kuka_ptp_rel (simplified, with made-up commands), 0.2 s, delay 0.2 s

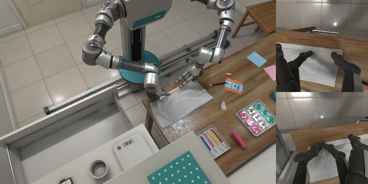R joints 99 43 -108 100 100 -67 -37, 624 -239 773, 2 19 -98, -2 98 19, 0, tips 0 -8 144, 23 77 145, 0 6 148, -23 89 140. L joints 102 16 -121 73 -64 58 137, 621 32 775, 6 -19 -98, 0 98 -19, 50, tips 0 35 145, 23 -103 129, 0 -33 147, -23 -102 129. Torso joints 528. Base. Camera 1056 -612 1857, -43 24 -87, 48 88 1

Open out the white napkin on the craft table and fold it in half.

R: SET_thumb({thumb_x 0.0, thumb_y -12.2, thumb_z 10.4})
R: SET_index({index_x 0.0, index_y 7.4, index_z -3.4})
R: SET_middle({middle_x 0.0, middle_y 14.8, middle_z 17.9})
R: SET_ring({ring_x 0.0, ring_y 2.3, ring_z -2.0})
L: PTP_REL {A1 -0.02, A2 -0.03, A3 0.00, A4 -0.05, A5 0.01, A6 0.02, A7 -0.02}
L: GRIP(51.8)
